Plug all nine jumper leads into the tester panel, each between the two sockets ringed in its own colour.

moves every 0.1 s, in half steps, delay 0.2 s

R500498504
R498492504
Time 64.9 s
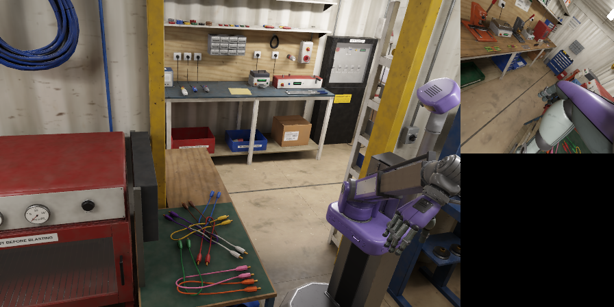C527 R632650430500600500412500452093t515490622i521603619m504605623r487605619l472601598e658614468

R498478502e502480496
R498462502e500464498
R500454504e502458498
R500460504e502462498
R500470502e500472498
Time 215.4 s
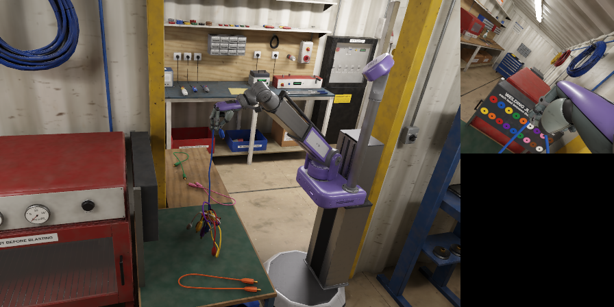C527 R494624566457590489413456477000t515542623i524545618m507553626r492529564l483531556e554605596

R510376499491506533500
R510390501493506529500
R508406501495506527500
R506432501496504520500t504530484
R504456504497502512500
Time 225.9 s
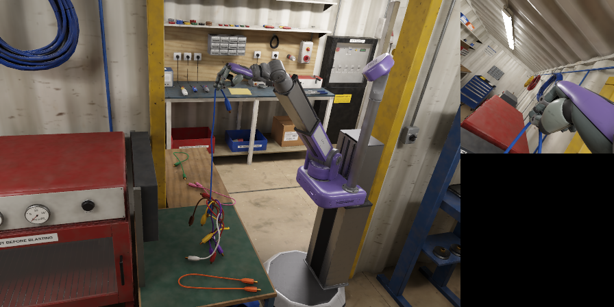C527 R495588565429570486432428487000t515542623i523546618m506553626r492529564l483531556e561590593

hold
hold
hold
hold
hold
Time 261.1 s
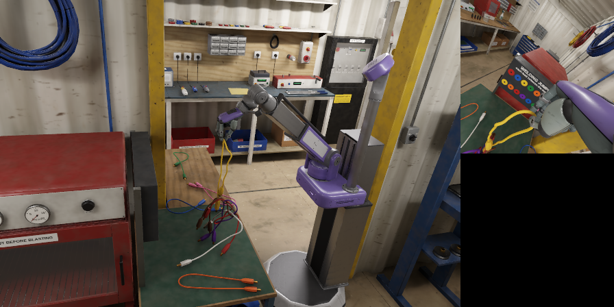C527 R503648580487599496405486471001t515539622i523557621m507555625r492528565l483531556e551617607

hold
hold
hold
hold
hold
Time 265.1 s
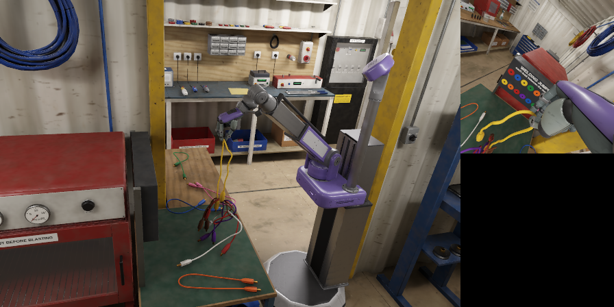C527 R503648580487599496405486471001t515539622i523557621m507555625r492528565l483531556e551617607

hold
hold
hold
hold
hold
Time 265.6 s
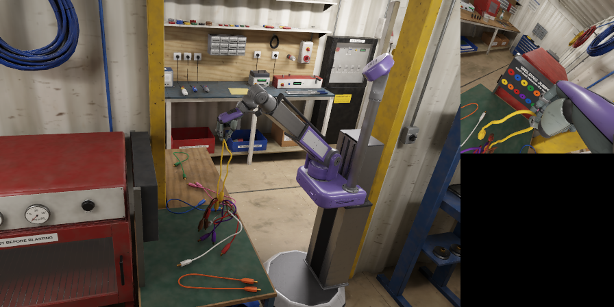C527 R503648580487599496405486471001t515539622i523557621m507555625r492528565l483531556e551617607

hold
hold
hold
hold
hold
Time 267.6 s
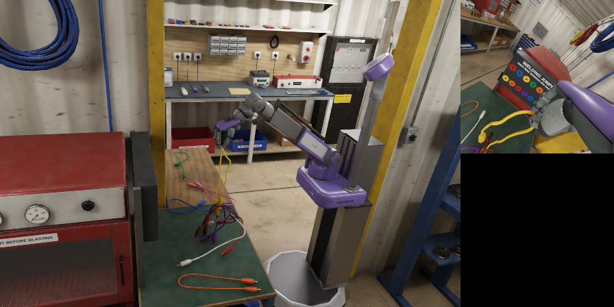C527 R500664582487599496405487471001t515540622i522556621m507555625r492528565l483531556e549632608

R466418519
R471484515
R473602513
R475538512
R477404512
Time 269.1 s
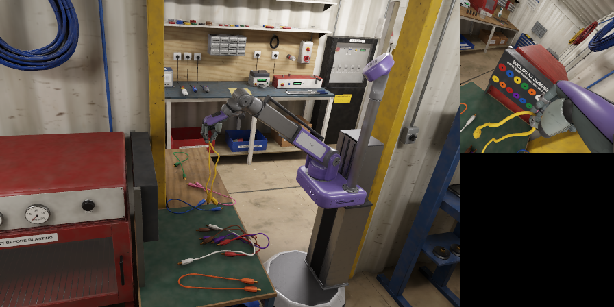C527 R487654586487599496405486471001t515540622i523556621m507555625r492528565l483531556e537622611

hold
hold
hold
hold
hold
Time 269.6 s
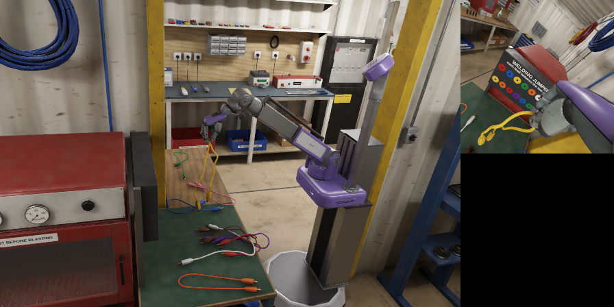C527 R487654586487599496405486471001t515540622i523556621m507555625r492528565l483531556e537622612

hold
hold
hold
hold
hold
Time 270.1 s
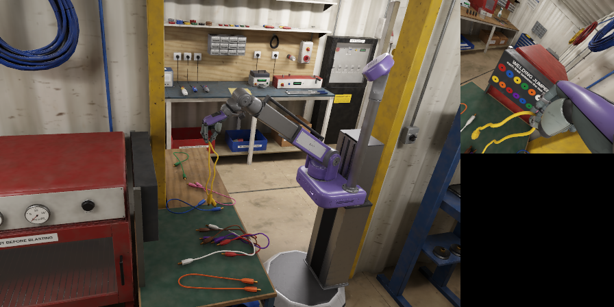C527 R487654586487599496405486471001t515540622i523556621m507555625r492528565l483531556e537622612

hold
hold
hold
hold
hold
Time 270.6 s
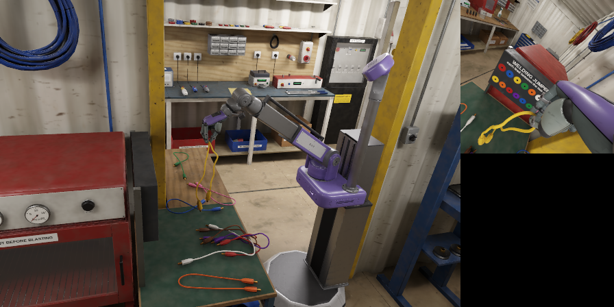C527 R487654586487599496405486471001t515540622i523556621m507555625r492528565l483531556e537622612

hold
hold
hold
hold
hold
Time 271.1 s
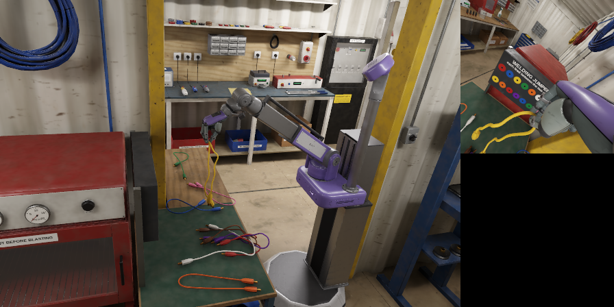C527 R487654586487599496405486471001t515540622i523556621m507555625r492528565l483531556e537622612

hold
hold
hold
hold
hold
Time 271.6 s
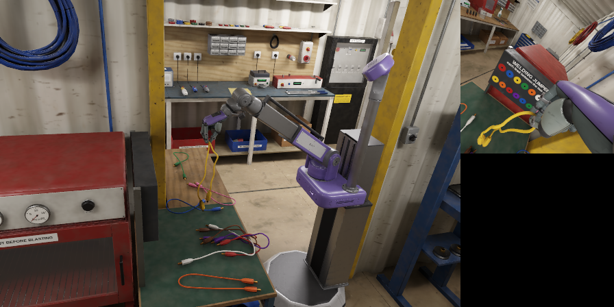C527 R487654586487599496405486471001t515540622i523556621m507555625r492528565l483531556e537622612

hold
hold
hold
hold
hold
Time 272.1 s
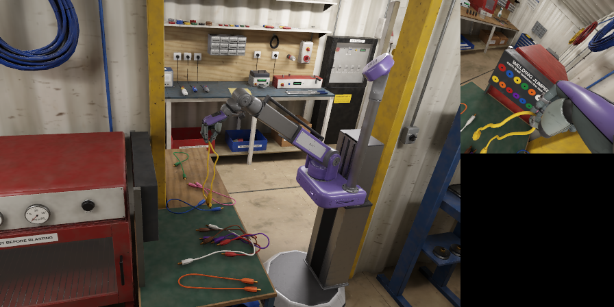C527 R487654586487599496405486471001t515540622i523556621m507555625r492528565l483531556e537622612

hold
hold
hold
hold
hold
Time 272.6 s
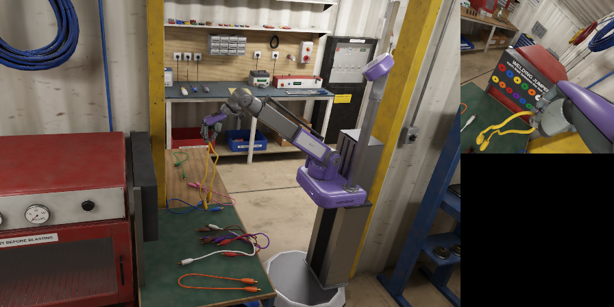C527 R487654586487599496405486471001t515540622i523556621m507555625r492528565l483531556e537622612

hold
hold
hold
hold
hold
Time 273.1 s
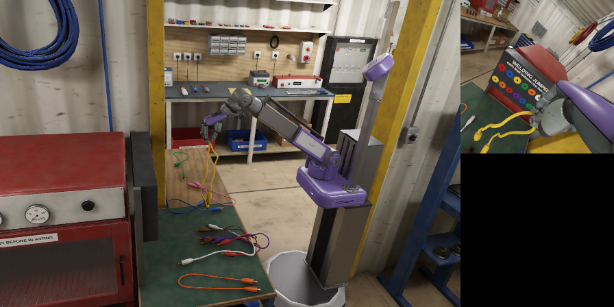C527 R487654586487599496405486471001t515540622i523556621m507555625r492528565l483531556e537622612

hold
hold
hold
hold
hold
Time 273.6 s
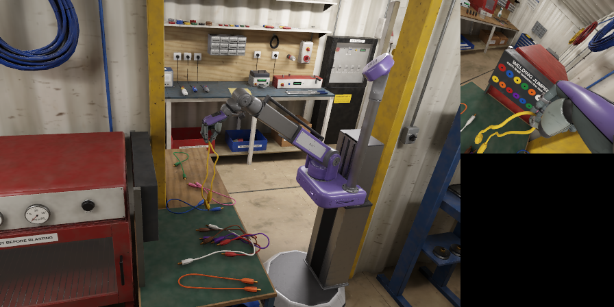C527 R487654586487599496405486471001t515540622i523556621m507555625r492528565l483531556e537622612

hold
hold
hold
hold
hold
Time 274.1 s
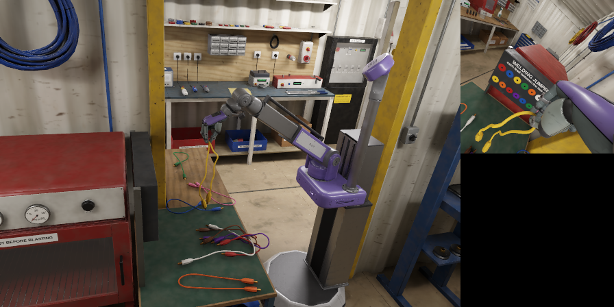C527 R487654586487599496405486471001t515540622i523556621m507555625r492528565l483531556e537622612

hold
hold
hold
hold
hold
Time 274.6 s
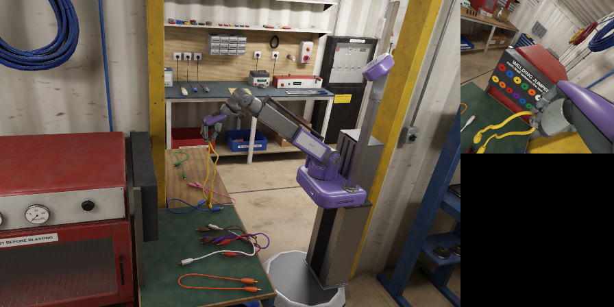C527 R487654586487599496405486471001t515540622i523556621m507555625r492528565l483531556e537622612

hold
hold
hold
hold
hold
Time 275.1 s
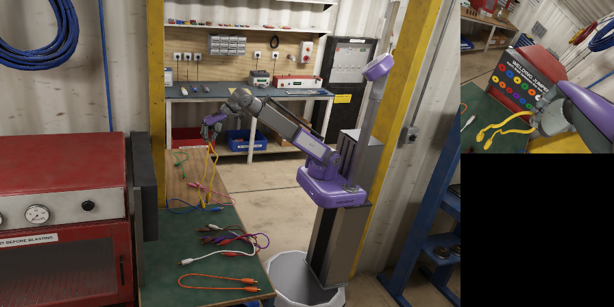C527 R487654586487599496405486471001t515540622i523556621m507555625r492528565l483531556e537622612

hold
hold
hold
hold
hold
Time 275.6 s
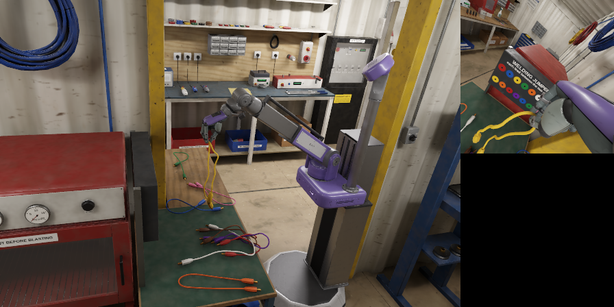C527 R487654586487599496405486471001t515540622i523556621m507555625r492528565l483531556e537622612

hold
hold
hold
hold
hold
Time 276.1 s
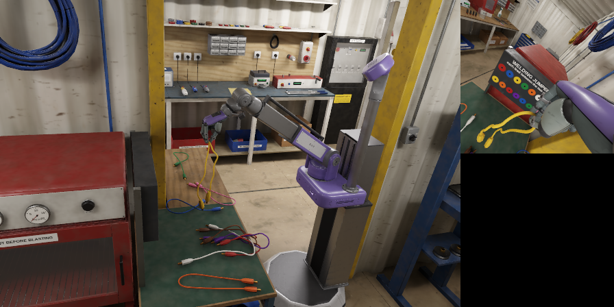C527 R487654586487599496405486471001t515540622i523556621m507555625r492528565l483531556e537622612

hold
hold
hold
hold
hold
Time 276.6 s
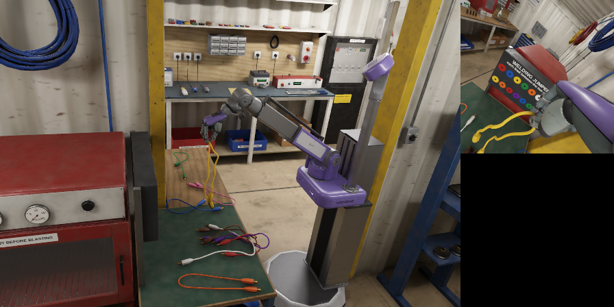C527 R487654586487599496405486471001t515540622i523556621m507555625r492528565l483531556e537622612

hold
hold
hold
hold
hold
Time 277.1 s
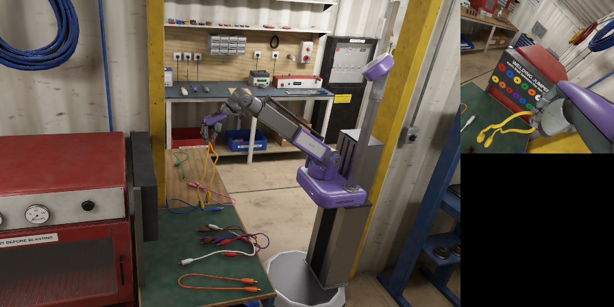C527 R487654586487599496405486471001t515540622i523556621m507555625r492528565l483531556e537622612

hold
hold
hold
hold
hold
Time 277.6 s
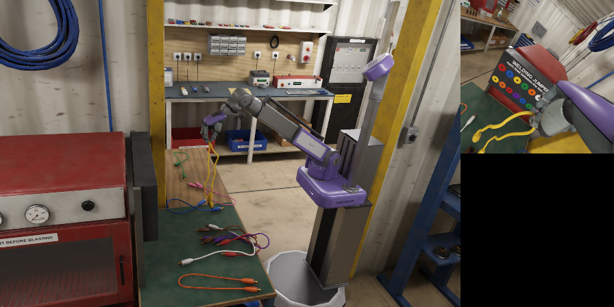C527 R487654586487599496405486471001t515540622i523556621m507555625r492528565l483531556e537622612

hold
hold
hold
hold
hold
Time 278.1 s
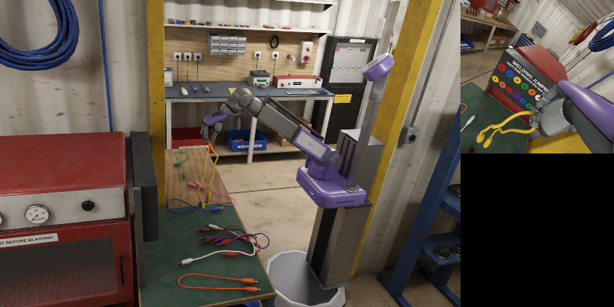C527 R487654586487599496405486471001t515540622i523556621m507555625r492528565l483531556e537622612

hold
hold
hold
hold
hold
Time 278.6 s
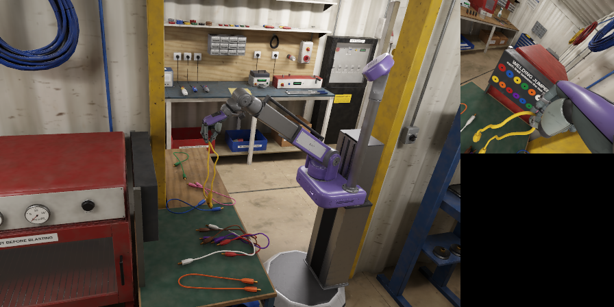C527 R487654586487599496405486471001t515540622i523556621m507555625r492528565l483531556e537622612

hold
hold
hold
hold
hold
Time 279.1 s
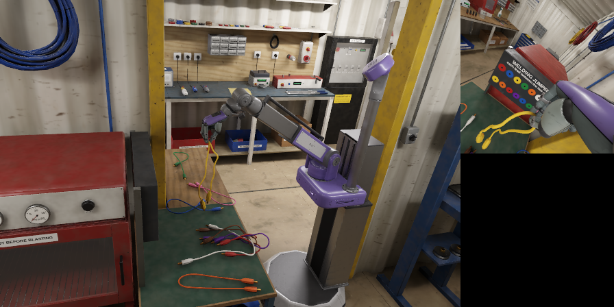C527 R487654586487599496405486471001t515540622i523556621m507555625r492528565l483531556e537622612

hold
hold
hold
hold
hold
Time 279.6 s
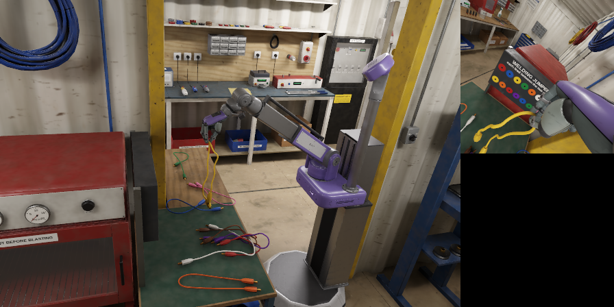C527 R487654586487599496405486471001t515540622i523556621m507555625r492528565l483531556e537622612

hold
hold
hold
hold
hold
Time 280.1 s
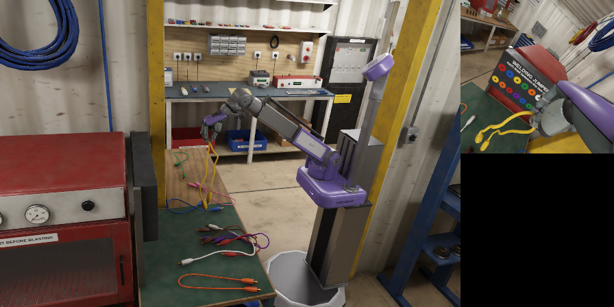C527 R487654586487599496405486471001t515540622i523556621m507555625r492528565l483531556e537622612

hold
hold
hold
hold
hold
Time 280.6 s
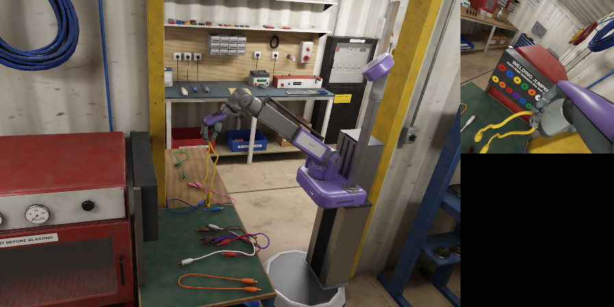C527 R487654586487599496405486471001t515540622i523556621m507555625r492528565l483531556e537622612

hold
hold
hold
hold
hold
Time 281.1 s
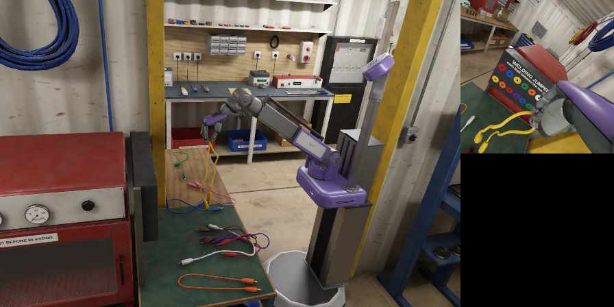C527 R487654586487599496405486471001t515540622i523556621m507555625r492528565l483531556e537622612

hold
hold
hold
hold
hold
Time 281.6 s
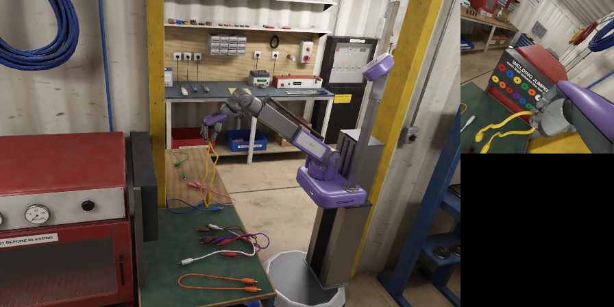C527 R487654586487599496405486471001t515540622i523556621m507555625r492528565l483531556e537622612

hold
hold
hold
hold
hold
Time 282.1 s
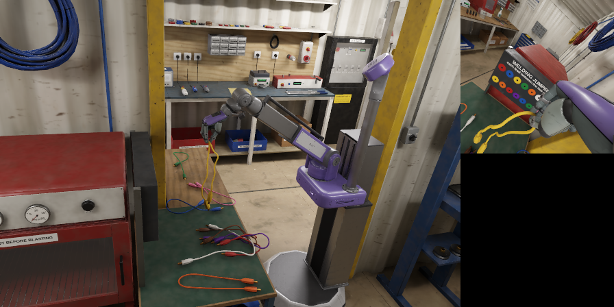C527 R487654586487599496405486471001t515540622i523556621m507555625r492528565l483531556e537622612

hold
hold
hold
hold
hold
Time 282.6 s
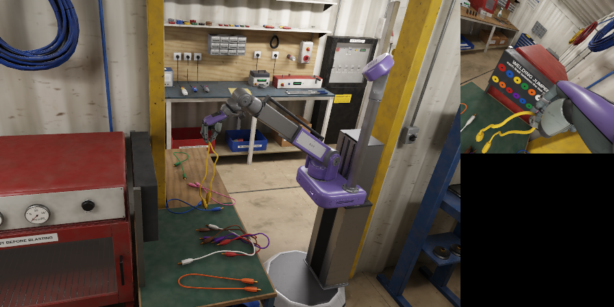C527 R487654586487599496405486471001t515540622i523556621m507555625r492528565l483531556e537622612

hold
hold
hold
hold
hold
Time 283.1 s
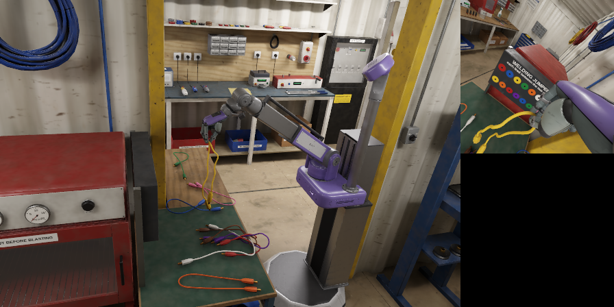C527 R487654586487599496405486471001t515540622i523556621m507555625r492528565l483531556e537622612

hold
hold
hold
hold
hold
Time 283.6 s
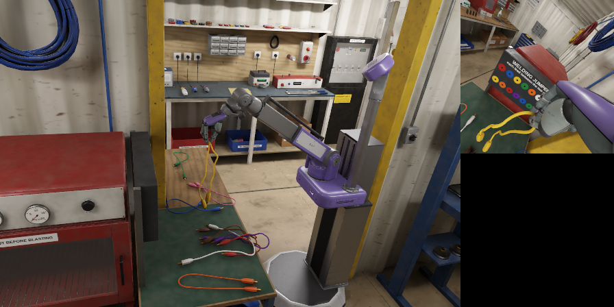C527 R487654586487599496405486471001t515540622i523556621m507555625r492528565l483531556e537622612

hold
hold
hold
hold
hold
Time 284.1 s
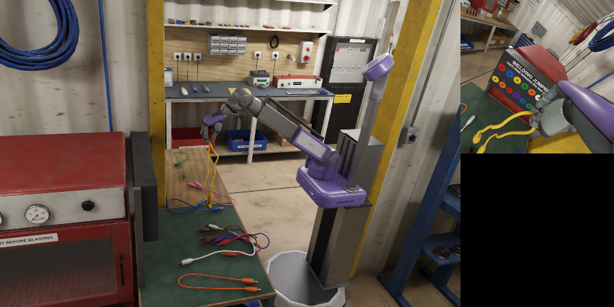C527 R487654586487599496405486471001t515540622i523556621m507555625r492528565l483531556e537622612

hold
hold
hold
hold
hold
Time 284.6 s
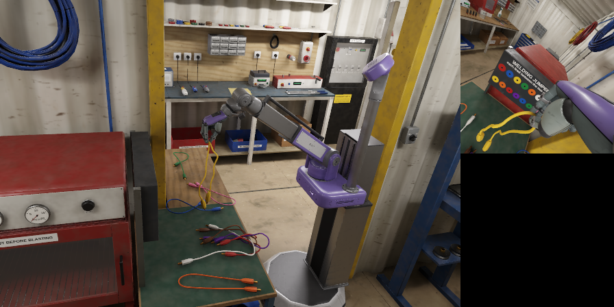C527 R487654586487599496405486471001t515540622i523556621m507555625r492528565l483531556e537622612

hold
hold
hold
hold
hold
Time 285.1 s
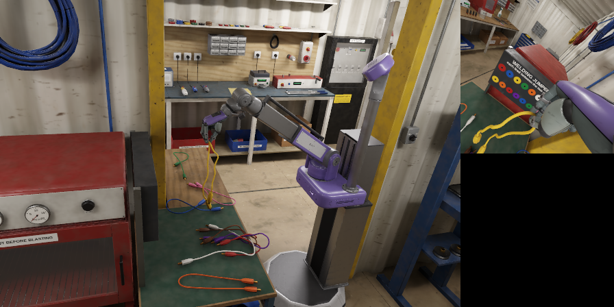C527 R487654586487599496405486471001t515540622i523556621m507555625r492528565l483531556e537622612

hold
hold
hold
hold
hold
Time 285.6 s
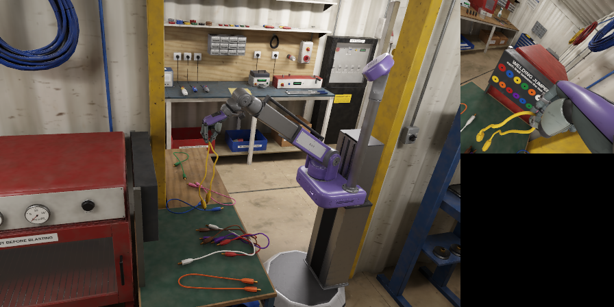C527 R487654586487599496405486471001t515540622i523556621m507555625r492528565l483531556e537622612

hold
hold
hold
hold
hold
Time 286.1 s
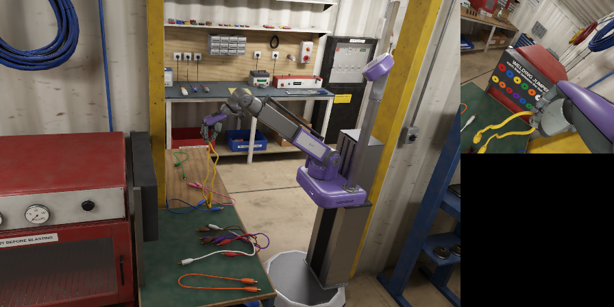C527 R487654586487599496405486471001t515540622i523556621m507555625r492528565l483531556e537622612

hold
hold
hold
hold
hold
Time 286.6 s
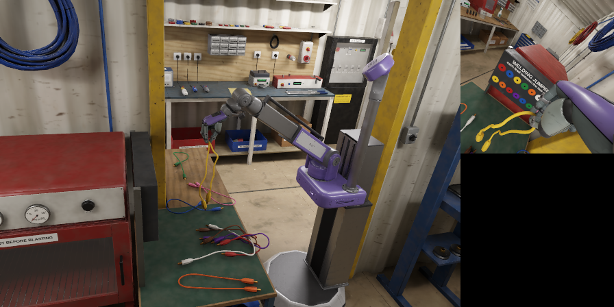C527 R487654586487599496405486471001t515540622i523556621m507555625r492528565l483531556e537622612

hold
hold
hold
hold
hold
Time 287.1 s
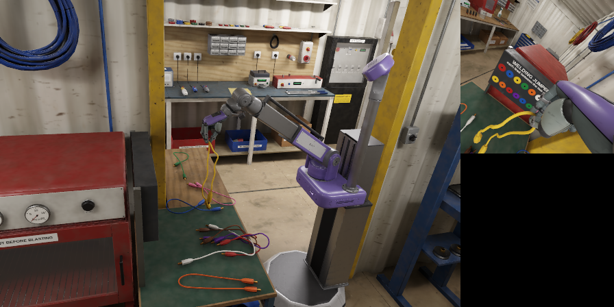C527 R487654586487599496405486471001t515540622i523556621m507555625r492528565l483531556e537622612

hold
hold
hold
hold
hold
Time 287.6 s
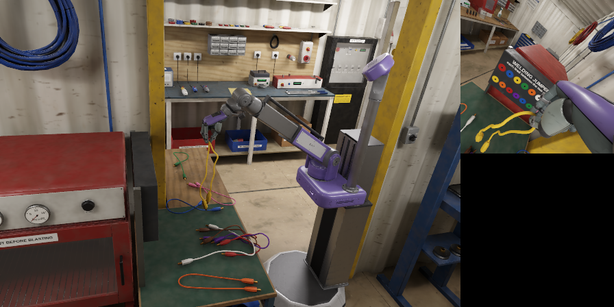C527 R487654586487599496405486471001t515540622i523556621m507555625r492528565l483531556e537622612

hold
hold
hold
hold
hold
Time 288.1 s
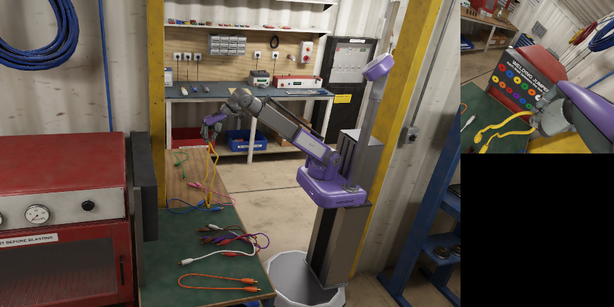C527 R487654586487599496405486471001t515540622i523556621m507555625r492528565l483531556e537622612

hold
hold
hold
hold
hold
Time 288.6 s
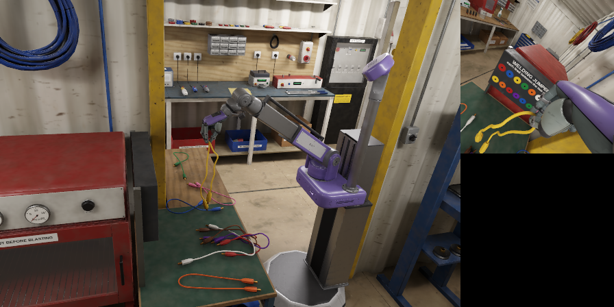C527 R487654586487599496405486471001t515540622i523556621m507555625r492528565l483531556e537622612

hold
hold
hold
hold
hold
